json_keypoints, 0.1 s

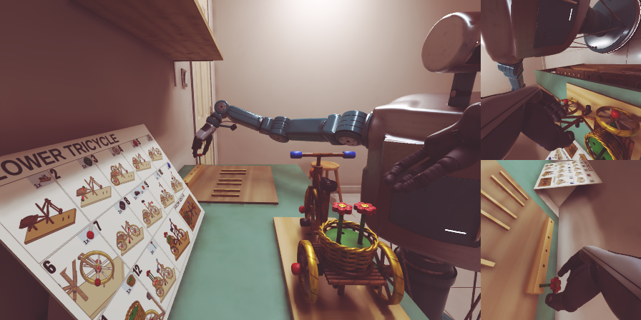R 345 -802 897, 6 -33 -94, 99 17 0, 24, tips 15 20 125, 15 75 126, 6 43 74. L 501 -38 989, 53 -53 -66, 83 49 27, 30, tips 15 -25 124, 21 -69 125, 4 -69 125. Base. Camera 923 10 1121, -69 -67 -25, -69 72 -1
{"right": {"points": [338.5, -762.2, 1010.1, 323.6, -805.2, 897.0, 366.9, -797.8, 897.0], "thumb": [15.3, 19.9, 124.7], "index": [15.2, 74.5, 125.8], "middle": [6.0, 43.1, 74.0]}, "left": {"points": [437.3, 25.8, 1068.3, 521.7, -26.1, 996.2, 480.6, -50.4, 982.6], "thumb": [14.8, -24.7, 124.1], "index": [21.5, -69.4, 125.5], "middle": [4.0, -69.2, 125.0]}, "base": [0.0, 0.0, 0.000]}

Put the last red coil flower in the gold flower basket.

{"right": {"points": [338.2, -761.5, 1007.5, 323.6, -805.2, 894.6, 367.0, -797.7, 894.6], "thumb": [14.6, 19.2, 124.7], "index": [15.1, 74.2, 125.8], "middle": [5.8, 43.5, 73.4]}, "left": {"points": [437.1, 25.5, 1068.2, 521.6, -26.3, 996.2, 480.4, -50.7, 982.5], "thumb": [15.0, -24.6, 124.1], "index": [21.5, -69.4, 125.4], "middle": [4.1, -69.2, 124.8]}, "base": [0.1, 0.1, 0.000]}
